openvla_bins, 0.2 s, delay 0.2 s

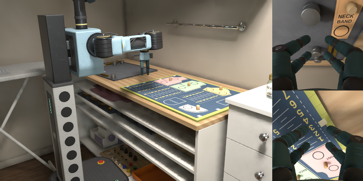R 57 -120 1730, 4 95 30, -1 -30 95, 32, tips 19 -24 131, 19 24 131, -19 24 131, -19 -24 131. L -299 -279 2253, 37 79 49, -57 -23 79, 25, tips 19 21 131, 19 -21 131, -19 -20 131, -19 20 131. Base. Camera 506, -4 -95 -31

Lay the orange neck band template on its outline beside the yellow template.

128 128 128 128 128 128 73 128 128 128 128 128 128 128 128 128 128 128 128 128 128 128 128 128 128 57 128 128 128 128 128 128 128 128 128 128 128 128 128 131 130
